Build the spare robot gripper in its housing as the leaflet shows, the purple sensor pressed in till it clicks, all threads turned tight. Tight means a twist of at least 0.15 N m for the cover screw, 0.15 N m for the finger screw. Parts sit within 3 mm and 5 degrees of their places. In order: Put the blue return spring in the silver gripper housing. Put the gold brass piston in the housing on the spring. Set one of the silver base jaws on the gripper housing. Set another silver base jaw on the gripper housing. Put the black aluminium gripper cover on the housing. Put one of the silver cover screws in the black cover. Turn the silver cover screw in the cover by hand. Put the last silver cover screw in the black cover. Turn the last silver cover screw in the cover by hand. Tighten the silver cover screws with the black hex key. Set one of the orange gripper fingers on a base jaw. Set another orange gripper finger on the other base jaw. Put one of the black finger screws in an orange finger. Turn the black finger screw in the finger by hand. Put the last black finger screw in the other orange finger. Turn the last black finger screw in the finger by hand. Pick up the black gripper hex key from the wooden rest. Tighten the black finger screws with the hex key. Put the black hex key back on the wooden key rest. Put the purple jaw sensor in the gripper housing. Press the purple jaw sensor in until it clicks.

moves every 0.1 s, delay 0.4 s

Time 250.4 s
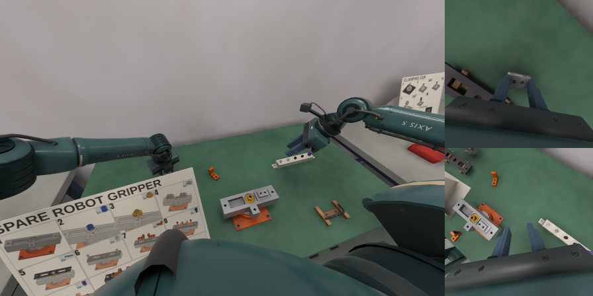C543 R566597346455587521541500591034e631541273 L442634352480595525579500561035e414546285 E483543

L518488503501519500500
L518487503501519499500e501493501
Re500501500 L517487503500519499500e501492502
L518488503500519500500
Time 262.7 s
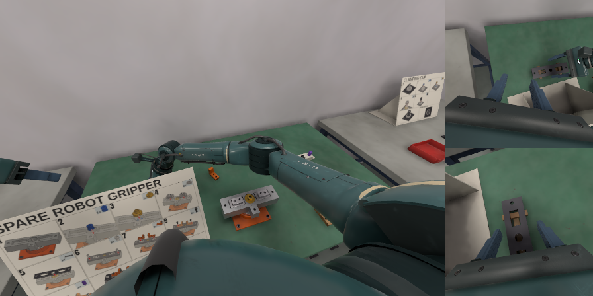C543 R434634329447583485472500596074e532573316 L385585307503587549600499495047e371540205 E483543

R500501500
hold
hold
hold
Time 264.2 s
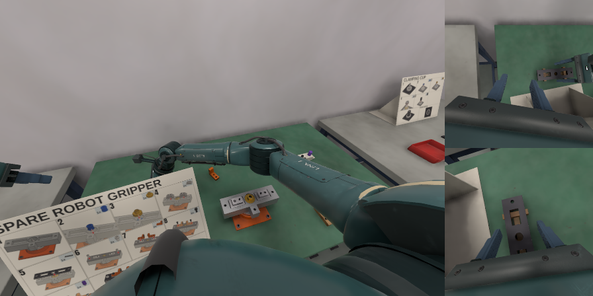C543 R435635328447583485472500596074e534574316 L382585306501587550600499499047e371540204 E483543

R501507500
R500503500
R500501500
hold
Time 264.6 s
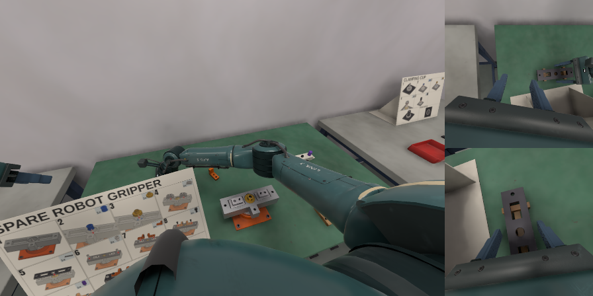C543 R438640327447583485472500596074e536576315 L382585306501587550600499499047e371540204 E483543

R500500500500500500460
R500500500500500500460
R500500500500500500460
R500500500500500500460
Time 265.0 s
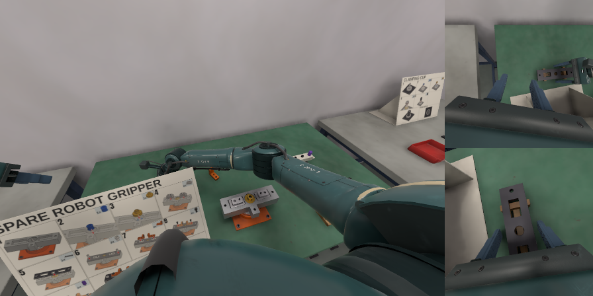C543 R438641327447583485472500596074e535577315 L382585306501587550600499499047e371540204 E483543

R500500500500500500490
R500500500500500500490
R500500500500500500490
hold
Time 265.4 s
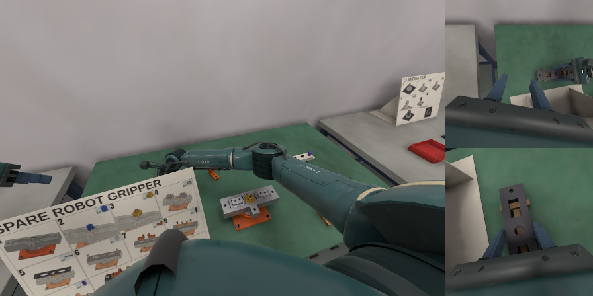C543 R438641327447583485472500596055e535577315 L382585306501587550600499499047e371540204 E483543

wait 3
R500496500
R500491500
R504483503
R511478506
R520473510
R527471513
R534471517500500500500
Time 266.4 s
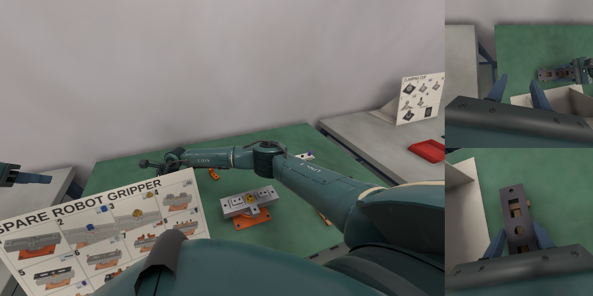C543 R438638328447584485472500596055e537575316 L382585306501587550600499499047e371540204 E483543

R539472518
R542474518
R544477516
R546482511e542487501
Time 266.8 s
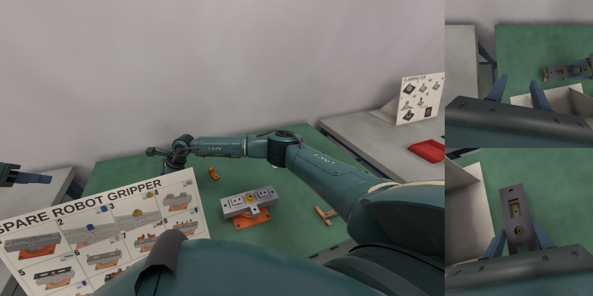C543 R449626333447584485472500596055e549569321 L382585306501587550600499499047e371540204 E483543

R548487506
R550493500
R552498496500499500500
R552500492
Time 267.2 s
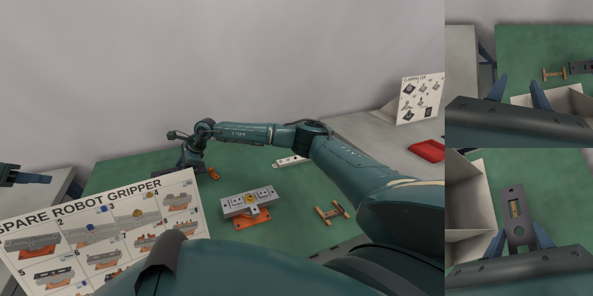C543 R466617339447583485472500596055e562565323 L382585306501587550600499499047e371540204 E483543

R551500490
R549500485
R548501480
R545500474
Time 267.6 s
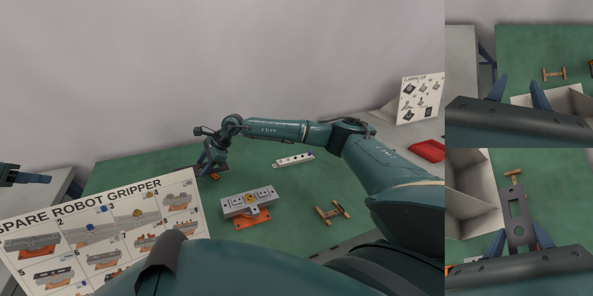C543 R488614338447583485472499596055e583561320 L382585306501587550600499499047e371540204 E483543

R542501470
R538503470
R533506472
R525509478
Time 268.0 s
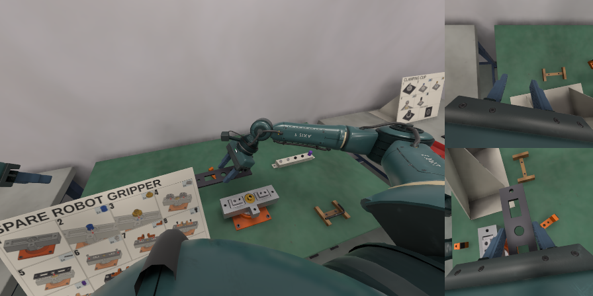C543 R511614329447583485472499596055e607558307 L382585306501587550600499499047e371540204 E483543

R517511486
R509511493
R503510497
hold
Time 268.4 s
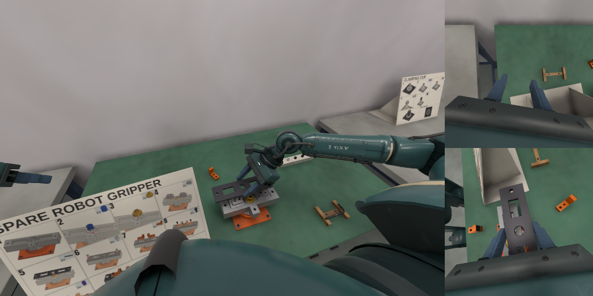C543 R525616317447583485472499596055e619554294 L382585306501587550600499499047e371540204 E483543

R500501500
hold
hold
hold
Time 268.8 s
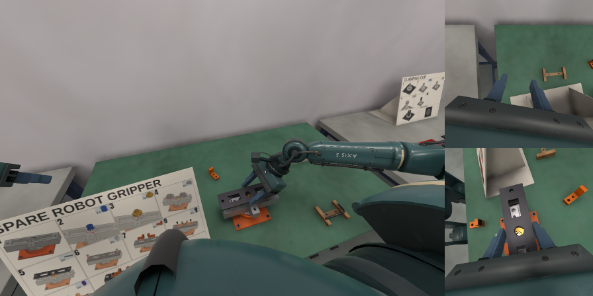C543 R527620315447583484472500596055e621554292 L382585306501587550600499499047e371540204 E483543

hold
R500499501
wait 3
R502499499
R504499498
R504500498
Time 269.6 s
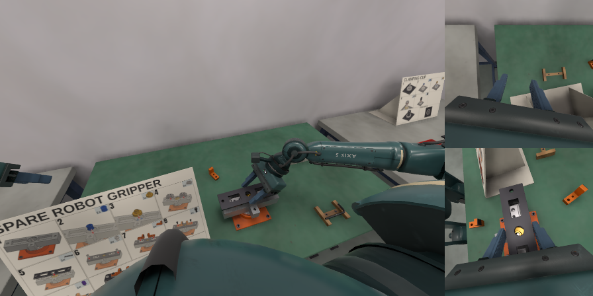C543 R527620315447583484472500596055e621554292 L382585306501587550600499499047e371540204 E483543

R504501498
R504502498499499501500
R502502499
R501503500500500500500
R500503500
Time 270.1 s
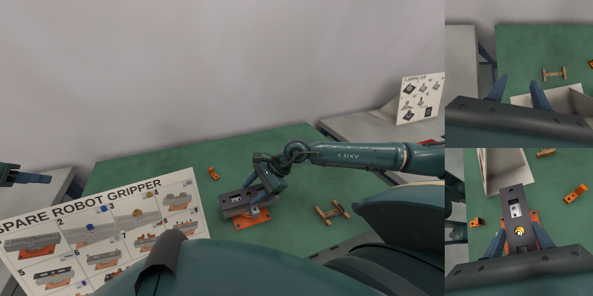C543 R528620315447583485472500596055e622554291 L382585306501587550600499499047e371540204 E483543

R500504500
R500503500
R500501500
hold
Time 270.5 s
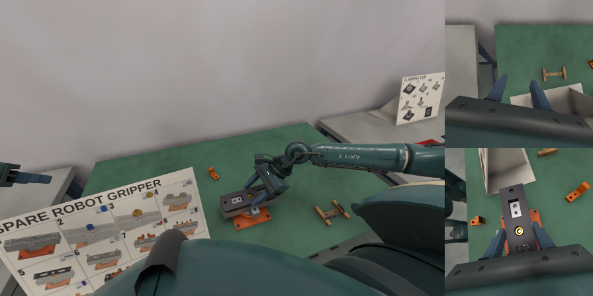C543 R529622314447583484471500596055e622554291 L382585306501587550600499499047e371540204 E483543

hold
R500502500
R500504500
R500504500
R500503500e499498502
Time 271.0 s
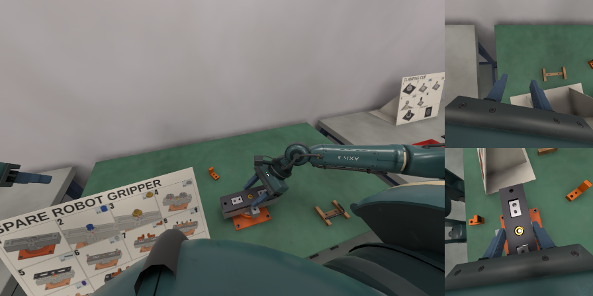C543 R529623314447583484471500596055e622554291 L382585306501587550600499499047e371540204 E483543

R500502500
hold
hold
hold
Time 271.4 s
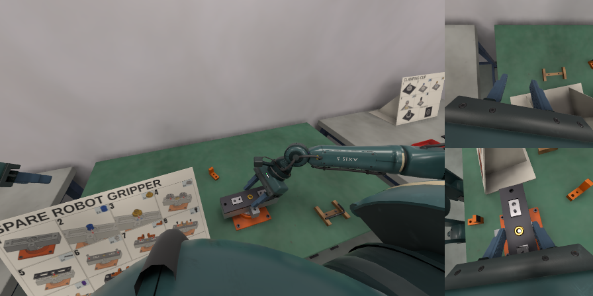C543 R529624314446583484471500596055e621555291 L382585306501587550600499499047e371540204 E483543

R500502500500500500513
hold
hold
hold
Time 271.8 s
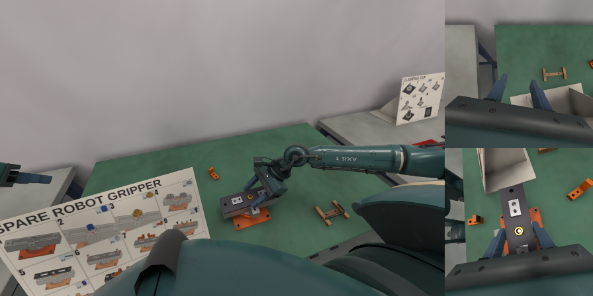C543 R529624314447583483471500596055e621554292 L382585306501587550600499499047e371540204 E483543

hold
hold
R500498499
R501493499
R502485501501501500500
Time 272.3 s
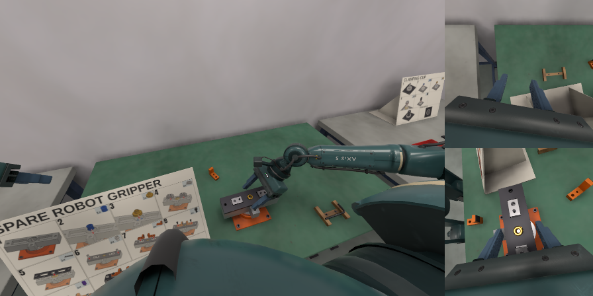C543 R529625315446583484471500596068e621554292 L382585306501587550600499499047e371540204 E483543

R504480503501502500500
R509478508500505500500
R515479513500508499500
R521481519500512498500
R526484523500514498500
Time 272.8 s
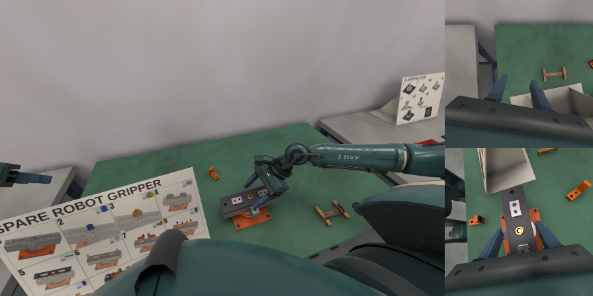C543 R530621315447583484472500596068e622553291 L382585306501587550600499499047e371540204 E483543

R529486525500516498500
R530486526500517499500
R531486527500517498500
R531486527500517498500
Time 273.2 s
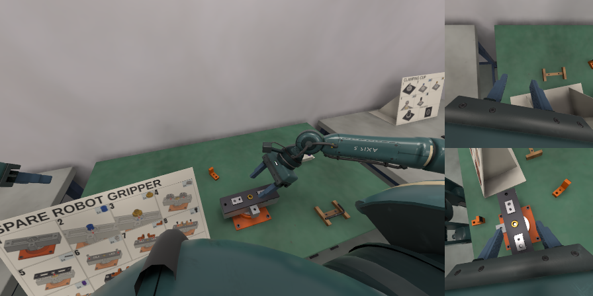C543 R537612321446584492486500599068e627547284 L382585306501587550600499499047e371540204 E483543

R531487526500517498500
R531487525500517498500
R528488523500515498500
R523490520500512499500
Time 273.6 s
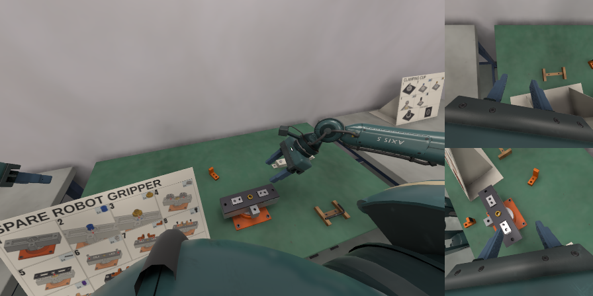C543 R550605332448585506511500599068e630543277 L382585306501587550600499499047e371540204 E483543

R517493514500509499500
R511496509500506499500
R505498504
hold
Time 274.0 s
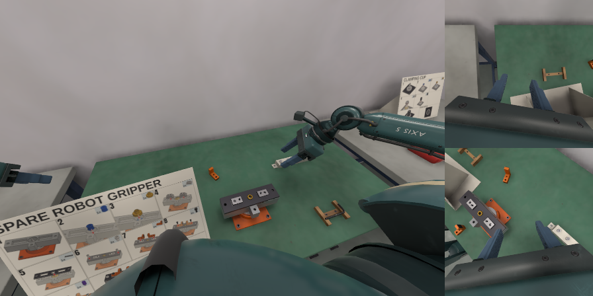C543 R562600341452586516532500595068e631541273 L382585306501587550600499499047e371540204 E483543

R500500500
hold
hold
hold
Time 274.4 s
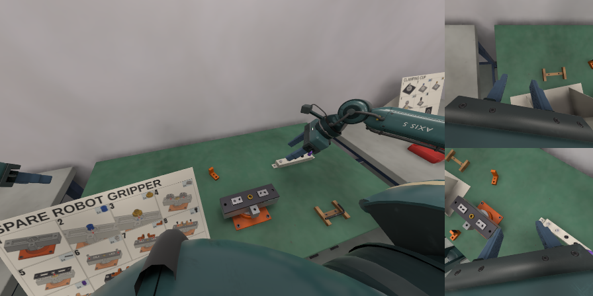C543 R567598346455587520541500591068e631541272 L382585306501587550600499499047e371540204 E483543

R500500500
hold
R501500500
R502499500e500504499 Le500499500
R502499500500501499500e500504500
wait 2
R500500500
hold
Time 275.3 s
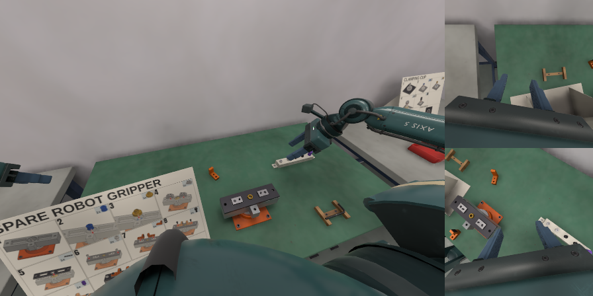C543 R568597346455587521541500591068e632541272 L382585306501587550600499499047e371540204 E483543

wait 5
R499499501
hold
R500500500
Re501500500
R500500500500499500500
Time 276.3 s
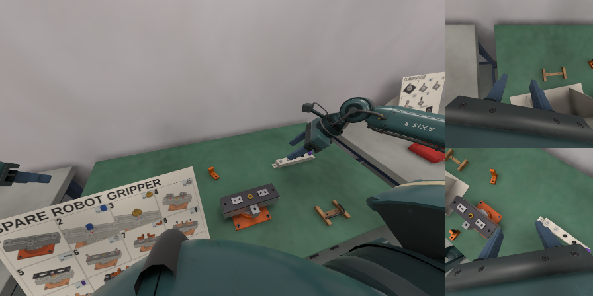C543 R568597346456587521541499591068e632541272 L382585306501587550600499499047e371540204 E483543

R500500501500499499487
R501504503500498498500
R503508506499497497478
R505514511498494495500
R507519515498491493484
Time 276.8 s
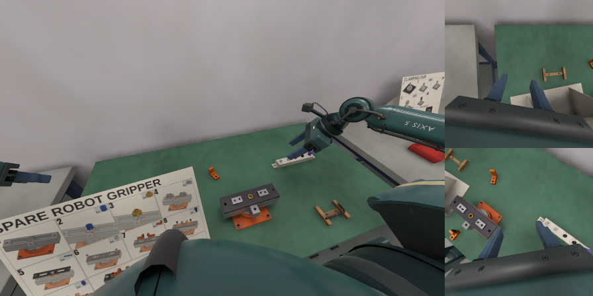C543 R568597346456587520541499591068e631541273 L382585306501587550600499499047e371540204 E483543

R509524519498489491500
R510526522497488489500
R510527523497488488500
R510528523498487488500
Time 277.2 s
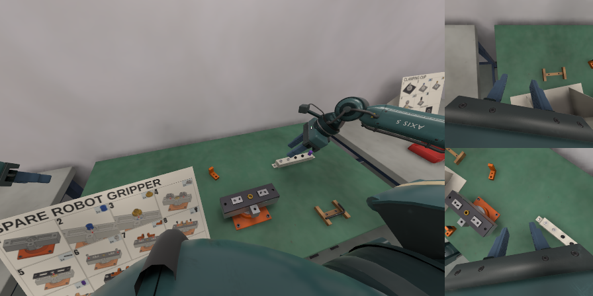C543 R569600349459589517536499593043e630542277 L382585306501587550600499499047e371540204 E483543

R511528524499487488500
R511527523499488488500
R510527521500488488500
R509527519500488489500
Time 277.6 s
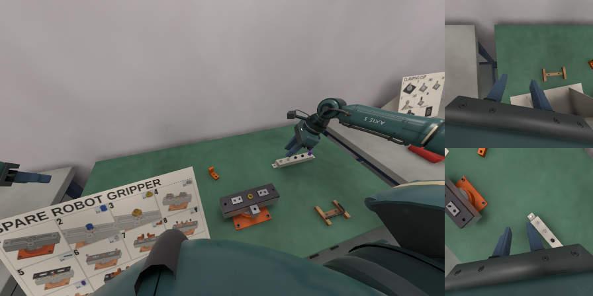C543 R574613359472596505516499599031e622549292 L382585306501587550600499500047e371540204 E483543

R507525514500489490500
R505522509501491492500
R503516505502494494500
R502510502501496496500
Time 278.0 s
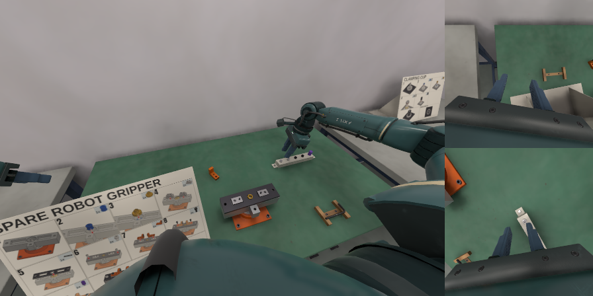C543 R578623367487599501499499600031e614553301 L382585306501587550600499500047e371540204 E483543

R501505501
hold
hold
R499500499
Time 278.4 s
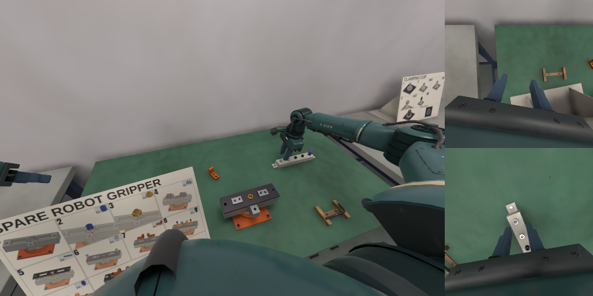C543 R580633372499600500485500599031e608557306 L382585306501587550600499500047e371540204 E483543

R498501498
R498502497
R497505497
R496508496500501501500
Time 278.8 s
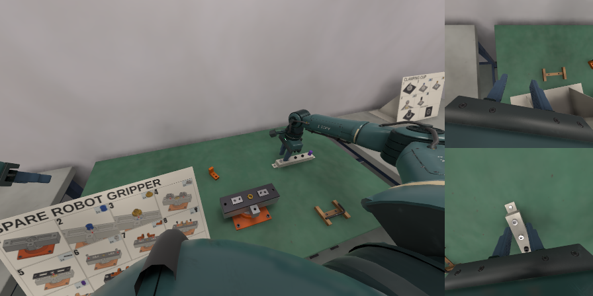C543 R581634372500600500484500599031e608557306 L382585306501587550600499499047e371540204 E483543

R496510496
R498509497
R498507499
R499505500
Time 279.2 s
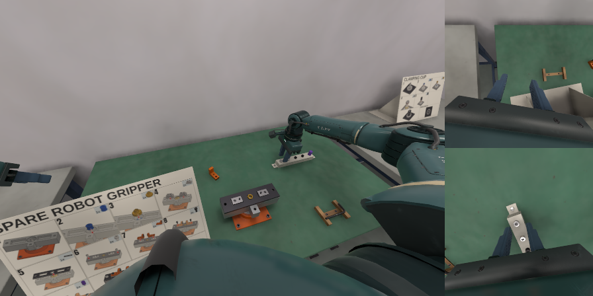C543 R579635371500600500484500599031e608558306 L382585306501587550600499499047e371540204 E483543

R500503500
hold
R501502500500500500469 L500500500
hold
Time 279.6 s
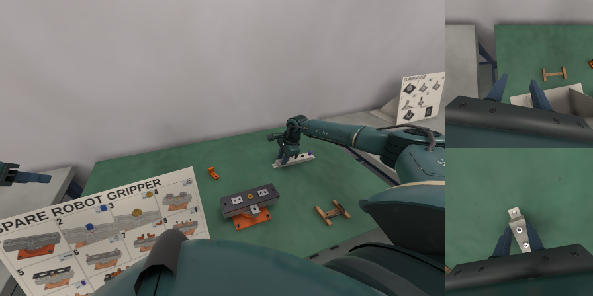C543 R578639370499600500485500599031e607559306 L382585306501587550600499499047e371540204 E483543

hold
hold
R500502500
hold
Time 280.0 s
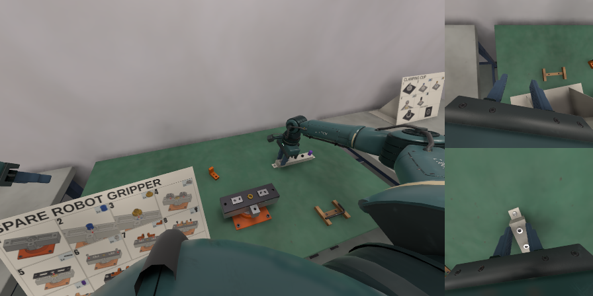C543 R578639370499600500485500599024e607559306 L382585306501587550600499499047e371540205 E483543

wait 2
R500498500
R500493500
R500485499
R499479497500498500500
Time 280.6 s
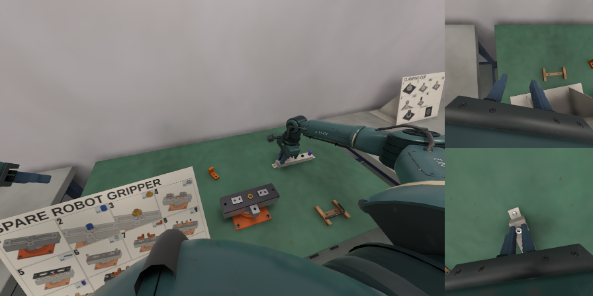C543 R578639370499600500485500599012e608559306 L382585306501587550600499500047e371540204 E483543

R496478493500494500500
R494480489500491500500
R492484484500487500500e509489494
R489488480500484500500
